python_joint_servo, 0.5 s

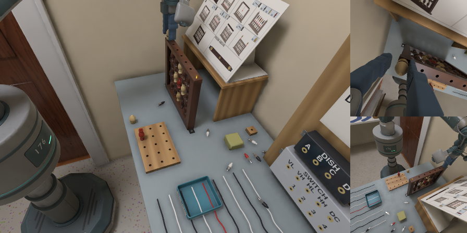R joints -33 54 52 0 75 -168, 636 399 290, -1 -1 -100, 37 -93 1, 40. Torso joints 269. Camera 591 -421 690, 6 67 -74, 100 -5 4
arm.servo_j([-0.584, 0.938, 0.903, -0.004, 1.306, -2.939])
arm.gripper.move(0.040)
torso.move(0.269)

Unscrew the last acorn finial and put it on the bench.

arm.servo_j([-0.588, 0.899, 0.978, -0.004, 1.269, -2.329])
